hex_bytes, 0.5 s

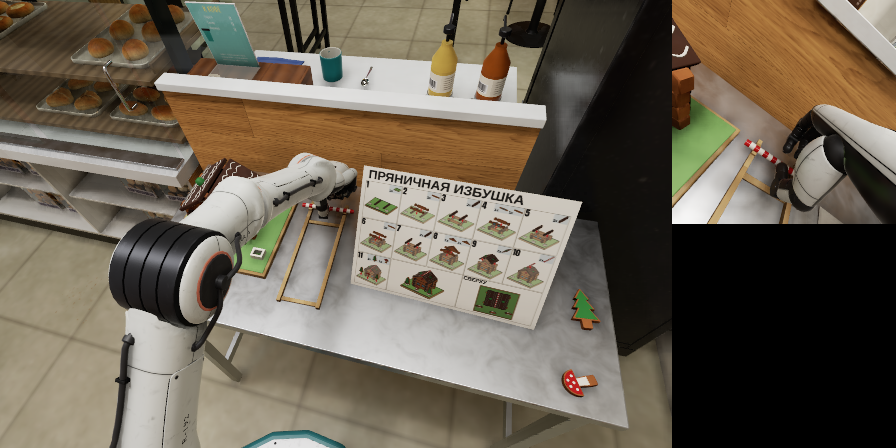R -91 806 676, -1 100 1, 23 0 97, 9, tips 25 45 154, 25 88 156, 9 62 105, -14 57 94, -30 55 85. Base. Camera 837, -7 80 60, 100 9 0

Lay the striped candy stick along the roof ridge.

8037FF8CB8048007E4F457FF82A7FE8047E47FF800800800800800800800800800800800800
